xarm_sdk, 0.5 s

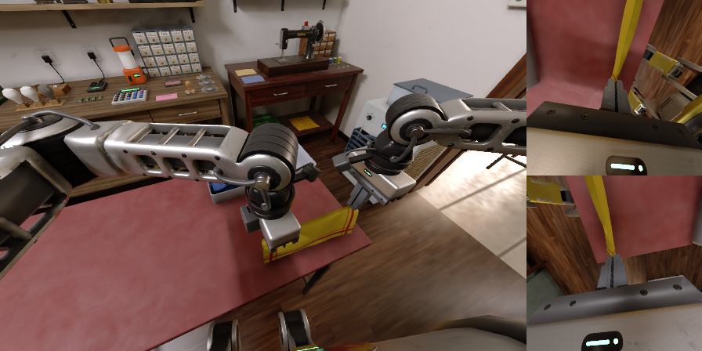R 324 -252 115, -2 4 -100, 97 25 -1, 2. L 270 -44 115, 0 -3 -100, -97 -25 1, 2. Base. Camera 119 -10 456, 68 -9 -73, -13 -99 0
right.set_servo_cartesian([324.0, -252.2, 114.5, -179.4, -2.4, 104.3])
right.set_gripper_position(14)
left.set_servo_cartesian([269.9, -44.0, 115.2, 179.5, -1.8, -75.4])
left.set_gripper_position(14)
base.move(0.0, 0.0, 0.0)

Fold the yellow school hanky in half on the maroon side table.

right.set_servo_cartesian([389.2, -234.6, 88.4, -180.1, -2.0, 104.3])
right.set_gripper_position(22)
left.set_servo_cartesian([335.3, -27.0, 88.8, 180.1, -1.9, -75.4])
left.set_gripper_position(22)
base.move(-0.1, 0.0, 0.0)
